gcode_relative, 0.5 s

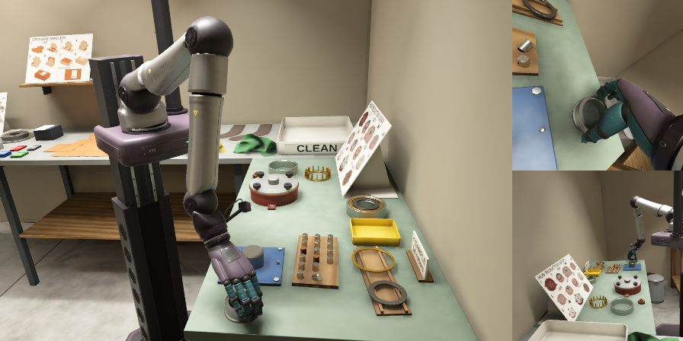R 536 -29 883, 0 0 -100, 100 0 0, 91, tips 15 -6 124, 21 98 126, 4 101 125, -12 101 122, -28 101 104. Base. Camera 1113 -409 1461, -74 56 -37, 62 78 -6

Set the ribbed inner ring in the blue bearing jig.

G91 G1 X-0.9 Y0.0 Z-3.4 A0.0 B0.0 C0.0 S70.4
M100 (thumb) 0.1 9.3 0.1
M100 (index) -0.1 -6.5 0.0
M100 (middle) 0.1 -8.1 0.0
M100 (ring) 0.1 -8.2 -0.1
M100 (little) 1.1 -6.5 2.1
